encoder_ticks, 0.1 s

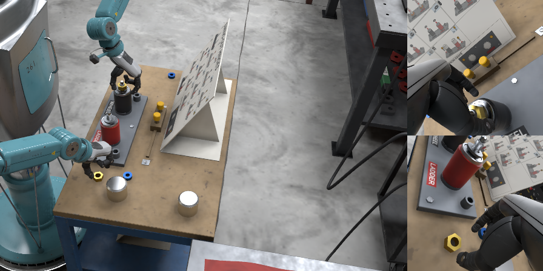R joints 103 72 -124 127 69 -30 8, 383 -226 50, 0 0 -100, 59 81 0, 25, tips 15 19 124, 15 75 125, 6 43 74. L joints 114 21 -115 126 70 -75 115, 382 65 120, -22 -2 -98, -97 -12 22, 29, tips 15 -15 124, 15 -75 125, 6 -43 74. Torso joints 328. Base. Camera 729 -1095 1123, -4 71 -71, 99 14 8
3215,2865,636,3496,2829,1707,2136,25,15,19,124,15,75,125,6,43,74,3351,2292,743,3482,2846,1191,3355,29,15,-15,124,15,-75,125,6,-43,74,328,0,0,2048

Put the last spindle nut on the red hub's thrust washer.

3214,2864,635,3494,2829,1708,2136,26,15,18,124,16,75,125,6,43,74,3367,2245,730,3534,2810,1098,3548,30,15,-16,124,15,-73,125,6,-43,74,328,0,0,2048
